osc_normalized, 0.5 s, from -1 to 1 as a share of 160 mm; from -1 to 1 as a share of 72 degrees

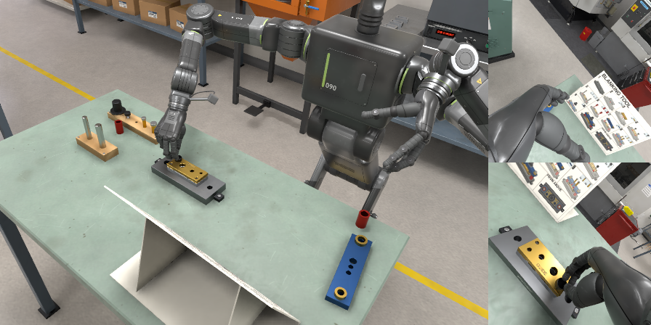R 447 -341 73, 2 1 -100, 95 30 2, 0, tips 11 41 122, 22 57 124, 6 55 123, -10 42 59, -21 40 53. L 405 213 370, 57 -68 -47, -55 -73 40, 96, tips 15 12 123, 21 -106 124, 4 -106 125, -13 -107 122, -28 -104 102. Base. Camera 1087 369 816, -63 -45 -63, -61 79 5

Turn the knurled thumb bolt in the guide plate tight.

[-0.004, 0.005, 0.015, -0.004, 0.004, -0.002, 0.38, -0.002, -0.056, 0.006, -0.001, 0.040, 0.006, 0.002, 0.035, 0.008, 0.001, -0.005, 0.027, 0.000, 0.002, 0.013, -0.002, 0.006, 0.000, 0.000, 0.000, 0.000, -1.00, 0.000, 0.000, 0.000, 0.000, 0.000, 0.000, 0.000, 0.000, 0.000, 0.000, 0.000, 0.000, 0.000, 0.000, 0.000, -0.001, 0.002, 0.000]
